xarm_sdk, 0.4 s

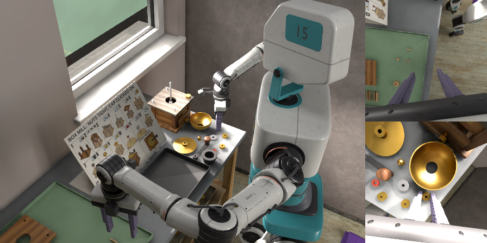R 310 -360 17, 0 0 -100, 17 -99 0, 23. L 470 400 227, 0 0 -100, -100 3 0, 64. Base. Camera 137 1009 1215, 18 -74 -65, -97 -24 0
right.set_servo_cartesian([310.3, -360.5, 16.7, -180.0, 0.2, 9.8])
right.set_gripper_position(153)
left.set_servo_cartesian([469.8, 400.0, 226.9, 179.9, 0.0, -91.6])
left.set_gripper_position(424)
base.move(0.0, 0.0, 0.0)

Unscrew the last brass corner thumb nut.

right.set_servo_cartesian([310.6, -360.8, 24.9, -179.9, 0.2, 6.9])
right.set_gripper_position(253)
left.set_servo_cartesian([470.1, 399.6, 227.1, 179.9, 0.0, -91.6])
base.move(0.0, -0.1, 0.0)
